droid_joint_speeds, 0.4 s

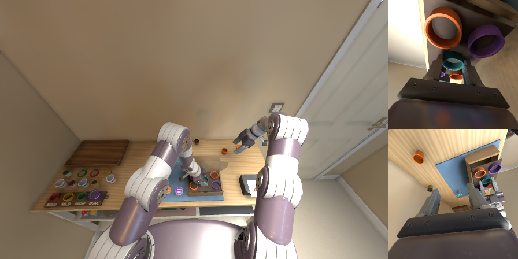R joints 20 58 -14 88 -148 -58 59, 542 -259 264, 7 45 -89, -99 15 0, 66. L joints -25 60 -3 114 -77 -21 21, 405 -62 116, 5 -41 -91, 99 14 0, 48. Torso joints 881. Base. Camera 26 -3 902, 72 0 -69, 0 -100 0

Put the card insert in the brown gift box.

[0.00, 0.00, 0.00, 0.00, 0.00, 0.00, 0.00, 0.30, -0.01, 0.01, -0.01, -0.02, -0.04, 0.00, 0.05, 0.51, 0.000, 0.000, 0.000, 0.000]
